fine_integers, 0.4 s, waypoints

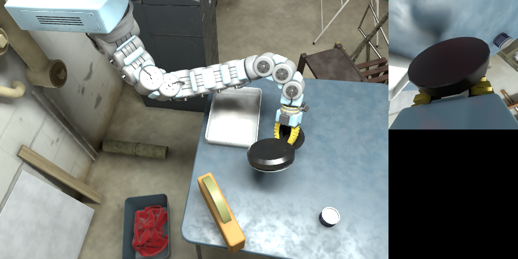R 722 -131 822, -2 -56 -83, 87 -42 26, 17. Camera 606 -733 1888, -19 49 -85, 98 19 -11
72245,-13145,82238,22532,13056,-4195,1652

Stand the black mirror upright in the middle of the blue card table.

75570,-14308,81068,18045,14319,-7081,0
